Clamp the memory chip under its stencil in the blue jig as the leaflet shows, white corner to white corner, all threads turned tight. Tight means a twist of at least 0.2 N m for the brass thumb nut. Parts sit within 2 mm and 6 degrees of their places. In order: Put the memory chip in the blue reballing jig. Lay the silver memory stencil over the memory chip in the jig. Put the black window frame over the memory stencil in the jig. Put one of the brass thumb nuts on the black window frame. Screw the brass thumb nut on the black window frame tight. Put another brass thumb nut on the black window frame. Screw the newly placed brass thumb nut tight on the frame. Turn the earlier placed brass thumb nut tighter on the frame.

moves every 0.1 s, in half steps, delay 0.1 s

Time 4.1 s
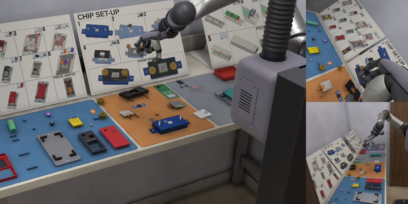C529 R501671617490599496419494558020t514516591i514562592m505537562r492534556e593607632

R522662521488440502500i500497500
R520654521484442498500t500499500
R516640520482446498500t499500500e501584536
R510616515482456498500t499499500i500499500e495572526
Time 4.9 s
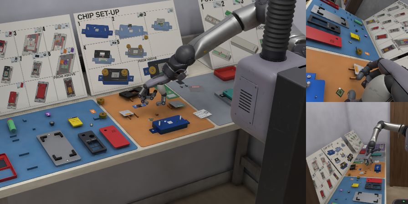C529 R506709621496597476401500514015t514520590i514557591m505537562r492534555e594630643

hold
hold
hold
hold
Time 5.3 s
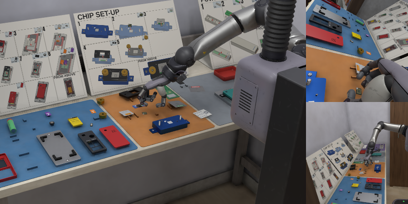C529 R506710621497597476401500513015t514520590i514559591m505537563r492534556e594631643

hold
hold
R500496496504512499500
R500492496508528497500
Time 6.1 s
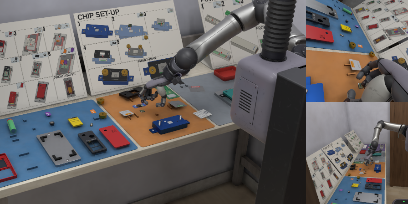C529 R506708622493599485411501546015t514520590i514559591m505537563r492534556e592630642

R491492509513588506500e447522487
R491496509509590505500
R491498509507590505500
R491500511505590505500
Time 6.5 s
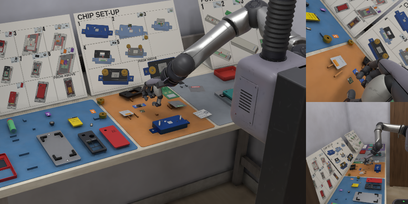C529 R504707624486599497445495583015t514520590i514559591m505537563r492534556e583632640

R491502511503588504500
R491504511501588504500
R491506511499588506500e437538468
R491506511497588506500
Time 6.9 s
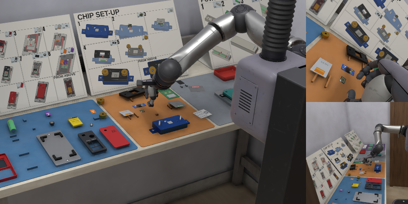C529 R502708627484598506493493600015t514520590i514559591m505537563r492534556e572636634

R493508511497588506500
R493508511497588506500
R491510511497588506500
R491514509499588506500e449526453
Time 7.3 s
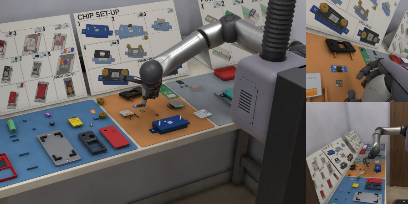C529 R501709629485598512543496590015t514520590i514559591m505537563r492534556e563643629

R491514509499586506500e450528451
R491514509501584506500e456532450
R493516507501578506500e460536453
R495516505503568506500e467536458
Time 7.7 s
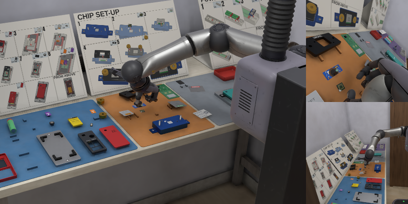C529 R499712631489598518580498559015t514520590i514559591m505537563r492534556e555648621

R498514504503554506500
R500512500503540504500
R500506500503524504500
hold
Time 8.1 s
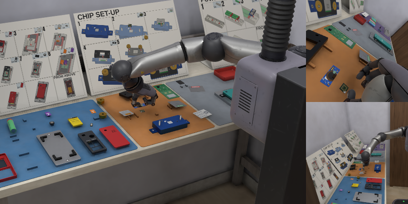C529 R499714632491597523594500535015t514520590i514559591m505537563r492534556e552652616

hold
R500500500500500500500
hold
hold
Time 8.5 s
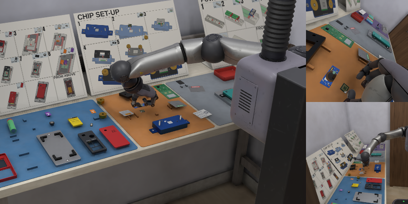C529 R499715632491597523594500535015t514520590i514559591m505537563r492534556e551653616

R500498498
hold
hold
R502496496
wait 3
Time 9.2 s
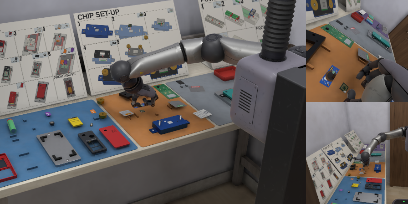C529 R499714632491597523594500535015t514520590i514559591m505537563r492534556e552652616

R497514508500502500500t500501500
R494528513500504500500t500504499i500496499m500500499r500500499
R494538513t500502500i500498500m500500499r501500500
R497536508t500505499i501495499r500500499
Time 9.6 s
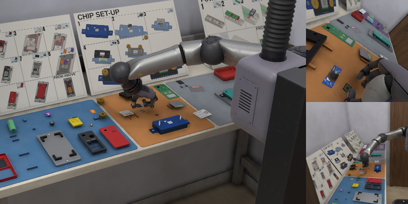C529 R498718633492597523594500533011t514523590i514557591m505537562r492534555e551655614

R500524502500502500500t500499501i500500501m500500501r500500501
Rm500500501
hold
R500500498t500499500
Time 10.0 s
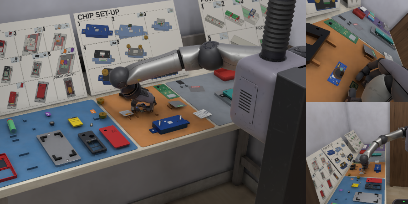C529 R498721634492597523595500532012t514522590i514557592m505536563r492534556e550657612

hold
hold
hold
R500502498
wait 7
R500502498
Rt500505500i500495500
hold
hold
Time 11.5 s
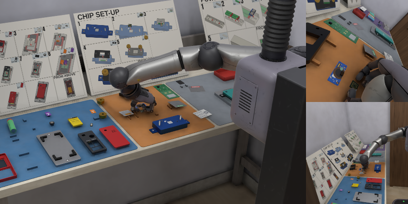C529 R498721634492597523595500533008t515524590i515554592m505536563r492534556e550657612

Ri501495500
R502504500i501495500
R502502500t500499500i501495500
Rt499497500i500495500
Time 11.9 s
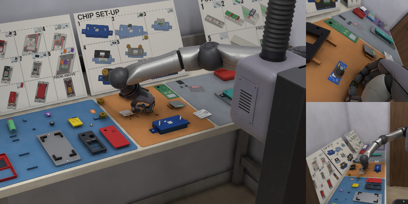C529 R498721634492597523595500533005t515526590i516549592m505536563r492534556e550657612

Rt500500499i500499499m500500499r500500499
Rt500504499i500498498m500500497r500500497
hold
Rt500505499i500497499m500500497
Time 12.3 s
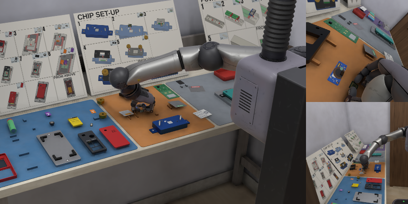C529 R498721634492597523595500533005t515525590i515549591m505537560r492534554e550658612

Rt500504499m500500497r500500498
Rr500500498
Ri501496498m500500497r500500498
hold
Rm500500497r500500498
